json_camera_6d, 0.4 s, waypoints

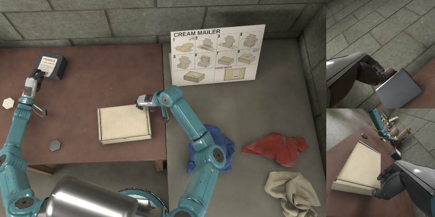R -72 0 1325, 0 32 95, -96 -27 10, 31, tips 15 24 125, 21 70 126, 4 70 126. L -580 -164 1420, 18 -65 74, -10 74 67, 0, tips 16 -42 123, 22 -52 125, 5 -52 125. Base. Camera 1384, 0 -32 -95
{"right": {"position": [-0.072, 0.000, 1.325], "rotation": [-0.290, 0.906, -0.308, -0.957, -0.273, 0.097], "gripper": 0.031, "thumb": [0.015, 0.024, 0.125], "index": [0.021, 0.070, 0.126], "middle": [0.004, 0.070, 0.126]}, "left": {"position": [-0.580, -0.164, 1.420], "rotation": [0.978, 0.198, -0.069, -0.102, 0.737, 0.668], "gripper": 0.000, "thumb": [0.016, -0.042, 0.123], "index": [0.022, -0.052, 0.125], "middle": [0.005, -0.052, 0.125]}, "base": [0.000, 0.000, 0.000]}

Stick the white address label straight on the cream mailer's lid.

{"right": {"position": [-0.072, 0.000, 1.324], "rotation": [-0.290, 0.906, -0.307, -0.957, -0.273, 0.097], "gripper": 0.031, "thumb": [0.015, 0.024, 0.125], "index": [0.021, 0.070, 0.126], "middle": [0.004, 0.070, 0.126]}, "left": {"position": [-0.580, -0.168, 1.410], "rotation": [0.978, 0.199, -0.070, -0.102, 0.737, 0.668], "gripper": 0.000, "thumb": [0.019, -0.069, 0.110], "index": [0.019, -0.033, 0.115], "middle": [0.005, -0.042, 0.119]}, "base": [0.000, 0.000, 0.000]}
